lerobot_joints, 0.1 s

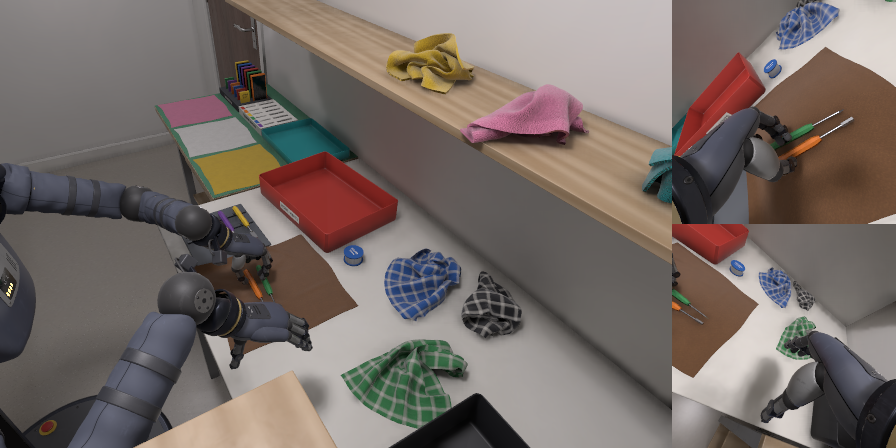R joints 71 69 -56 118 67 -80 41, 519 -301 952, 0 0 -100, 100 8 0, 96, tips 15 -12 123, 21 106 124, 4 106 125, -13 107 122, -28 104 102. L joints 59 12 -63 97 24 -99 67, 567 -1 830, 0 0 -100, -100 -9 0, 26, tips 16 -26 124, 23 -67 125, 6 -67 126, -10 -41 66, -22 -39 60. Torso joints 587. Base. Camera 429 -760 1588, 33 71 -62, 91 -42 1
{"right_j1.pos": 71.0, "right_j2.pos": 68.8, "right_j3.pos": -55.9, "right_j4.pos": 117.6, "right_j5.pos": 67.3, "right_j6.pos": -79.5, "right_j7.pos": 40.8, "right_grip.pos": 100, "right_thumb_x.pos": 14.9, "right_thumb_y.pos": -12.0, "right_thumb_z.pos": 123.1, "right_index_x.pos": 21.1, "right_index_y.pos": 105.6, "right_index_z.pos": 124.2, "right_middle_x.pos": 3.9, "right_middle_y.pos": 106.3, "right_middle_z.pos": 125.3, "right_ring_x.pos": -12.5, "right_ring_y.pos": 106.7, "right_ring_z.pos": 121.6, "right_little_x.pos": -28.2, "right_little_y.pos": 104.3, "right_little_z.pos": 102.2, "left_j1.pos": 58.6, "left_j2.pos": 12.1, "left_j3.pos": -62.6, "left_j4.pos": 96.9, "left_j5.pos": 23.5, "left_j6.pos": -99.2, "left_j7.pos": 67.1, "left_grip.pos": 27, "left_thumb_x.pos": 15.6, "left_thumb_y.pos": -26.3, "left_thumb_z.pos": 124.3, "left_index_x.pos": 23.4, "left_index_y.pos": -67.3, "left_index_z.pos": 125.5, "left_middle_x.pos": 6.4, "left_middle_y.pos": -67.3, "left_middle_z.pos": 125.8, "left_ring_x.pos": -10.3, "left_ring_y.pos": -40.6, "left_ring_z.pos": 65.9, "left_little_x.pos": -21.6, "left_little_y.pos": -39.1, "left_little_z.pos": 59.6, "t1.pos": 586.9, "forward.pos": 0.0, "left.pos": 0.0, "turn_left.pos": 0.0}

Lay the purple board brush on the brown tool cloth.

{"right_j1.pos": 70.9, "right_j2.pos": 68.8, "right_j3.pos": -55.9, "right_j4.pos": 117.7, "right_j5.pos": 67.3, "right_j6.pos": -79.5, "right_j7.pos": 40.8, "right_grip.pos": 100, "right_thumb_x.pos": 14.9, "right_thumb_y.pos": -12.0, "right_thumb_z.pos": 123.1, "right_index_x.pos": 21.1, "right_index_y.pos": 105.6, "right_index_z.pos": 124.2, "right_middle_x.pos": 3.9, "right_middle_y.pos": 106.3, "right_middle_z.pos": 125.3, "right_ring_x.pos": -12.6, "right_ring_y.pos": 106.7, "right_ring_z.pos": 121.6, "right_little_x.pos": -28.2, "right_little_y.pos": 104.3, "right_little_z.pos": 102.2, "left_j1.pos": 59.2, "left_j2.pos": 11.9, "left_j3.pos": -62.2, "left_j4.pos": 97.1, "left_j5.pos": 24.0, "left_j6.pos": -99.9, "left_j7.pos": 66.9, "left_grip.pos": 27, "left_thumb_x.pos": 15.5, "left_thumb_y.pos": -25.8, "left_thumb_z.pos": 124.3, "left_index_x.pos": 23.4, "left_index_y.pos": -67.5, "left_index_z.pos": 125.5, "left_middle_x.pos": 6.3, "left_middle_y.pos": -67.8, "left_middle_z.pos": 125.8, "left_ring_x.pos": -10.4, "left_ring_y.pos": -40.5, "left_ring_z.pos": 65.3, "left_little_x.pos": -21.3, "left_little_y.pos": -39.1, "left_little_z.pos": 59.7, "t1.pos": 586.9, "forward.pos": 0.0, "left.pos": 0.0, "turn_left.pos": 0.0}
